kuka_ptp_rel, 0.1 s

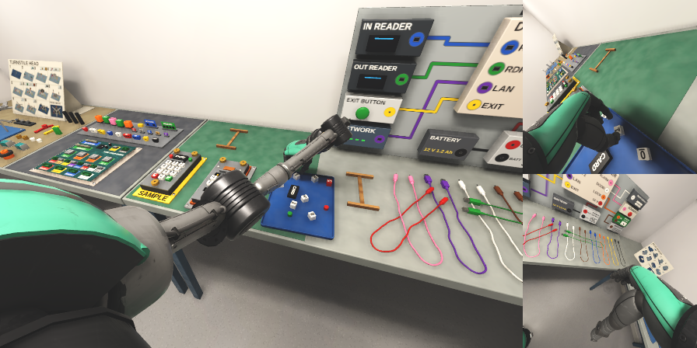R joints 118 106 -67 134 -89 103 -137, 289 -398 363, -1 1 -100, 94 -34 -1, 96, tips 15 -12 123, 21 106 124, 4 106 125, -13 107 122, -28 104 102. L joints 60 5 -26 45 -16 -98 91, 641 268 48, 3 5 -100, -16 -99 -6, 16, tips 15 -25 125, 15 -68 125, 6 -44 74, -10 -40 66, -22 -39 60. Torso joints 321. Base. Camera 96 47 505, 64 43 -64, 54 -84 -3

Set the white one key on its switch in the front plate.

L: PTP_REL {A1 -0.22, A2 -0.26, A3 -0.06, A4 -0.67, A5 -0.11, A6 0.64, A7 0.49}
L: GRIP(16.1)
